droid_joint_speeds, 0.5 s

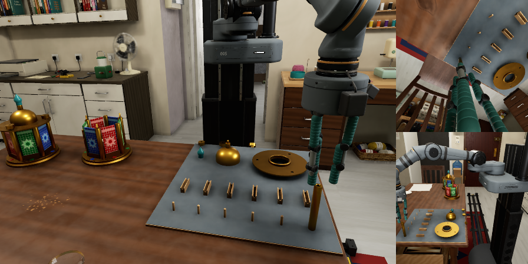R joints -13 -2 73 48 -19 70 18, 698 170 147, 0 0 -100, -37 -93 0, 34. Torso joints 861. Base. Camera 1176 -21 430, -92 -10 -37, -9 100 -4

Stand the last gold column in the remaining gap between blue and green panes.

[0.00, 0.01, 0.14, -0.07, 0.03, -0.09, 0.03, 1.00, 0.000, 0.000, 0.000, 0.000]
